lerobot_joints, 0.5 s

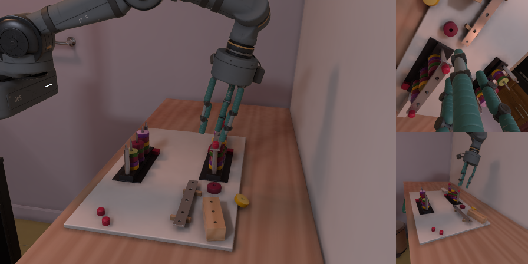R joints 15 -27 59 49 -28 101 -9, 634 66 175, -22 1 -97, -19 -98 3, 48. Torso joints 892. Base. Camera 722 -754 504, -15 91 -38, 98 17 3
{"j1.pos": 15.0, "j2.pos": -27.0, "j3.pos": 59.4, "j4.pos": 49.1, "j5.pos": -28.0, "j6.pos": 101.1, "j7.pos": -8.9, "grip.pos": 37, "t1.pos": 891.8, "forward.pos": 0.0, "left.pos": 0.0, "turn_left.pos": 0.0}

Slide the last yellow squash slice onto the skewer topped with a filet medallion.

{"j1.pos": -0.1, "j2.pos": -5.6, "j3.pos": 73.8, "j4.pos": 22.1, "j5.pos": -41.3, "j6.pos": 123.1, "j7.pos": -20.7, "grip.pos": 37, "t1.pos": 892.2, "forward.pos": 0.1, "left.pos": 0.1, "turn_left.pos": 0.0}
